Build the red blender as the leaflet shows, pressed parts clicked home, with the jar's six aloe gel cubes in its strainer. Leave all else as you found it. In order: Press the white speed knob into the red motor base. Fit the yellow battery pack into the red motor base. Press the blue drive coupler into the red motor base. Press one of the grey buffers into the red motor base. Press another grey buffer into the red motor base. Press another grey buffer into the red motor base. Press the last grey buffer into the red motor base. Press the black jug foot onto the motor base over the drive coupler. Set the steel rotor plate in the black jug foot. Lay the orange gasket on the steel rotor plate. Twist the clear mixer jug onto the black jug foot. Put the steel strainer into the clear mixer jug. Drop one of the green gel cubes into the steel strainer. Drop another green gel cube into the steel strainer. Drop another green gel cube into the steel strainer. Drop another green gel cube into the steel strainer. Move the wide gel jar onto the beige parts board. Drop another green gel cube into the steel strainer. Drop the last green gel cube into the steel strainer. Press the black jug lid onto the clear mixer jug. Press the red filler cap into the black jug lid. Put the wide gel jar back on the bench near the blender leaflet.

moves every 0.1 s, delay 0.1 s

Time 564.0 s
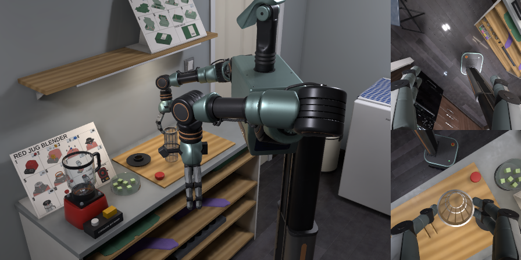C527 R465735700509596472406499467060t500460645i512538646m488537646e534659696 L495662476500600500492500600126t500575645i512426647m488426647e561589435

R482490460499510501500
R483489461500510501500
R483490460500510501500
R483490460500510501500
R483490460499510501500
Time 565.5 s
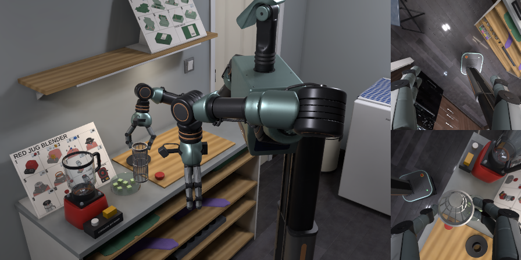C527 R436721636488595471403495522060t500460645i512537646m488537646e517692667 L494662476500600500492500600126t500575645i512426647m488426647e561589435

R483490461500509501500
R483489461499509501500
R482488461499509501500
R482488462499509501500
R482487463499508501500
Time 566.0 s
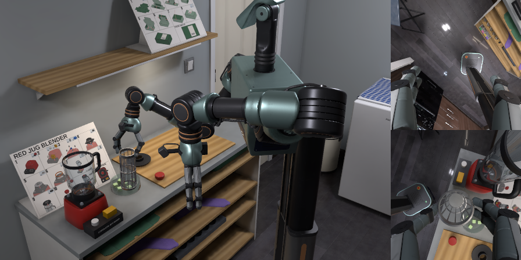C527 R425715613482595473408494539060t500460645i512537646m488537646e504699637 L494662476500600500492500600126t500575645i512426647m488426647e561589435

R481485464499507501500
R480483465499506501500
R480482467498504500500
R480479468498503500500
R480476469498503500500
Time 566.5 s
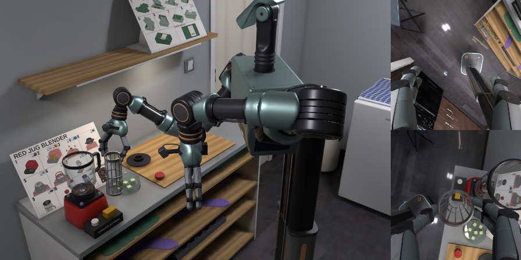C527 R415707596479594473412494548060t500460645i512537646m488537646e496695619 L494662476500600500492500600126t500575645i512426647m488426647e561589435

R481474471498502500500
R481471474497501501500
R481468477497501500500
R481466480497501500500
R481464484498502500500
